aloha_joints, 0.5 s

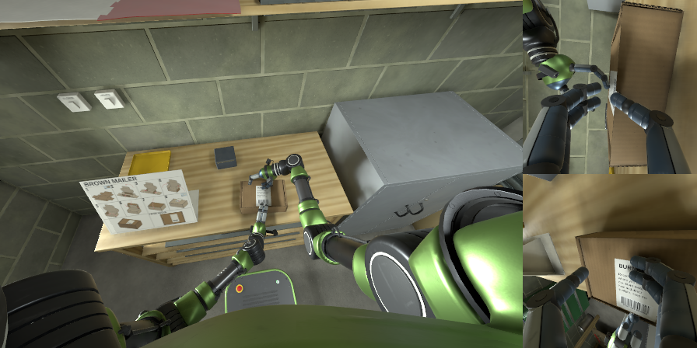R joints 1 14 74 69 -85 89, 567 -61 111, 6 48 -87, -7 -87 -49, 58, tips 0 -39 145, 12 36 145, -12 35 146. L joints -55 -13 86 -41 -40 58, 445 -77 88, 94 -34 -5, -4 3 -100, 12, tips 0 9 141, 12 -20 146, -12 -20 147. Torso joints 753. Base. Head -9 57. Camera 98 -12 926, 54 -8 -84, -15 -99 0
[-0.952, -0.218, 1.505, -0.716, -0.697, 1.016, 0.10, 0.000, 0.009, 0.141, 0.012, -0.020, 0.146, -0.012, -0.020, 0.147, 0.020, 0.250, 1.285, 1.208, -1.487, 1.547, 0.46, 0.000, -0.039, 0.145, 0.012, 0.036, 0.145, -0.012, 0.035, 0.146, 0.753, 0.000, 0.000, 0.000, -0.151, 0.991]

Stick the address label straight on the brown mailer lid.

[-0.934, -0.203, 1.473, -0.718, -0.673, 1.012, 0.28, 0.000, 0.034, 0.148, 0.012, -0.020, 0.146, -0.012, -0.021, 0.146, 0.018, 0.219, 1.315, 1.223, -1.493, 1.560, 0.49, 0.000, -0.039, 0.145, 0.012, 0.038, 0.148, -0.012, 0.040, 0.147, 0.752, 0.000, 0.000, 0.000, -0.149, 0.991]
